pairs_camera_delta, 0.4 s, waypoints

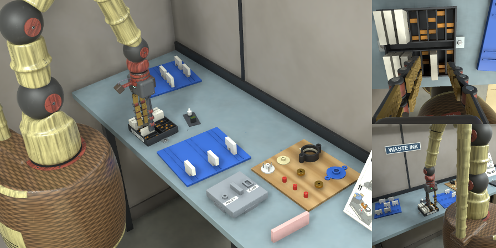R -135 -7 1967, 9 83 56, 57 42 -71, 44. Base. Camera 1171, -9 -82 -57

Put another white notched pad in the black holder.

position x=+16 y=-61 z=+27 rotation rx=-0.8 ry=-9.9 rz=-6.9 | base forward=+0 left=+0 turn_left=+0.0
